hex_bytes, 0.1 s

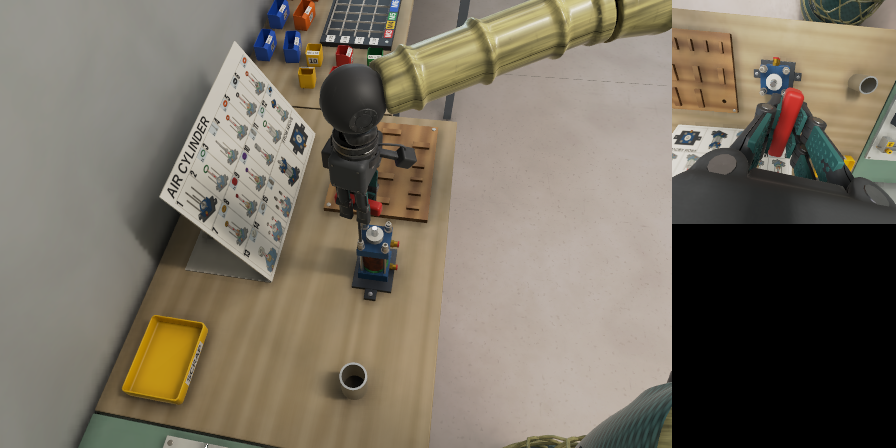R -8 674 494, 0 100 1, -39 0 -92, 16. Base. Camera 921, -5 83 56, 100 7 0

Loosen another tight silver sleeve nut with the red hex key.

800800800810807547FFF800800800
